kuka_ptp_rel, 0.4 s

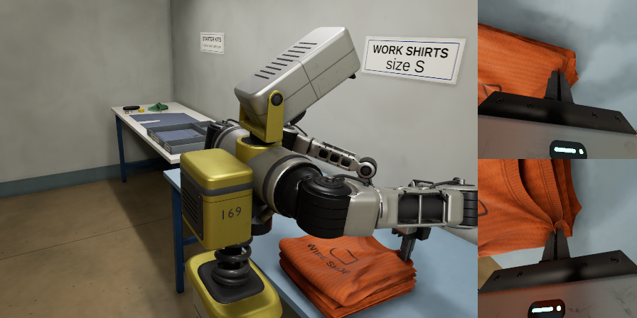R joints 86 17 -108 69 -84 73 -39, 511 -92 108, -6 0 -100, 100 0 -6, 3. L joints 80 22 -97 72 87 -79 -39, 506 107 108, -6 0 -100, 100 1 -6, 3. Torso joints 481. Base. Camera -344 -644 724, 43 83 -34, 89 -45 2

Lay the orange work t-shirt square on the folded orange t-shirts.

R: PTP_REL {A1 -1.14, A2 -1.93, A3 0.93, A4 -5.18, A5 2.69, A6 2.60, A7 -3.78}
R: GRIP(1.8)
L: PTP_REL {A1 -0.54, A2 -2.19, A3 0.83, A4 -5.97, A5 2.63, A6 -2.35, A7 -4.43}
L: GRIP(0.0)
